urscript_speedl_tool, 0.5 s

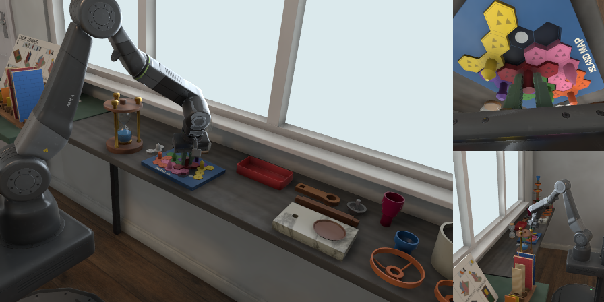R -85 565 1087, -13 91 38, -94 1 -34, 15. Base. Camera 604, 4 43 90, 100 -9 0

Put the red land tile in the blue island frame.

speedl(in_tool([0.000, 0.000, 0.006, 0.00, 0.00, 0.00]), a=5)
rq_move(172)
set_base([0.000, 0.000, 0.000])
